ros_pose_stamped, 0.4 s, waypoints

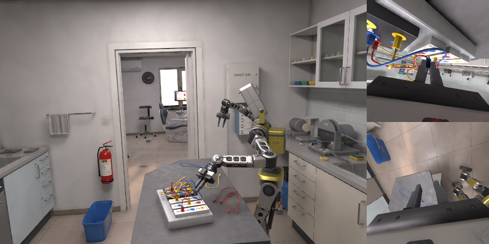R 419 -222 289, 24 0 -97, -88 -42 -22, 32. L 280 752 109, 36 74 -57, -90 43 0, 11. Base. Camera -215 1985 679, 41 -90 -15, -91 -41 -4
right_pose: {position: {x: 0.4187, y: -0.2215, z: 0.2889}, orientation: {x: -0.837, y: 0.533, z: -0.104, w: 0.066}}
right_gripper: {position: 0.0316}
left_pose: {position: {x: 0.2803, y: 0.7524, z: 0.1091}, orientation: {x: -0.473, y: 0.750, z: 0.245, w: 0.393}}
left_gripper: {position: 0.0112}
base: {forward: 0.0000, left: 0.0000, turn_left: 0.000}

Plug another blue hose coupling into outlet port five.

right_pose: {position: {x: 0.4187, y: -0.2214, z: 0.2889}, orientation: {x: -0.837, y: 0.533, z: -0.104, w: 0.066}}
left_pose: {position: {x: 0.2807, y: 0.7531, z: 0.0950}, orientation: {x: -0.474, y: 0.751, z: 0.242, w: 0.391}}
left_gripper: {position: 0.0000}
